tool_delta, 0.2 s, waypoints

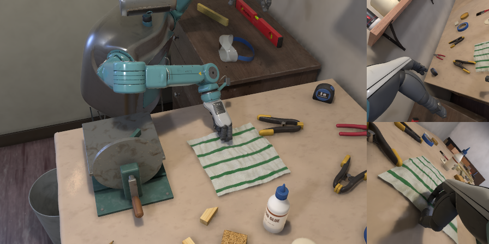R 123 901 914, 1 100 -3, 39 -3 -92, 9, tips 17 30 106, 18 64 107, 6 43 74. L 210 548 1179, 0 100 0, -93 0 38, 96, tips 15 12 123, 21 -106 124, 4 -106 125. Camera 902, -1 67 74, 100 1 0

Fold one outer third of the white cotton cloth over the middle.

R500499500500500500502t500498500i499502500m500500501 L500500500
